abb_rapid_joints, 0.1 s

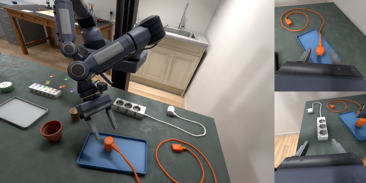R joints -29 61 -6 93 73 38 49, 445 184 97, -5 79 -61, 100 7 0, 80. L joints 16 66 34 72 73 -79 119, 659 316 93, 32 66 -68, 92 -39 5, 62. Torso joints 529. Camera 904 455 500, -77 -18 -61, -35 92 16
T_ROB_R: MoveAbsJ [-28.9,61.0,-6.2,92.9,72.7,37.7,49.1], vmax, fine, tool0;
T_ROB_R: g_MoveTo 79.9;
T_ROB_L: MoveAbsJ [16.3,65.6,34.2,71.5,73.4,-79.1,119.2], vmax, fine, tool0;
T_ROB_L: g_MoveTo 62.0;
Set_torso [529.2];

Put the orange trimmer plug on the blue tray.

T_ROB_R: MoveAbsJ [-28.8,61.1,-6.2,92.9,72.8,37.7,49.0], vmax, fine, tool0;
T_ROB_L: MoveAbsJ [14.5,62.0,37.5,74.1,75.7,-84.1,118.4], vmax, fine, tool0;
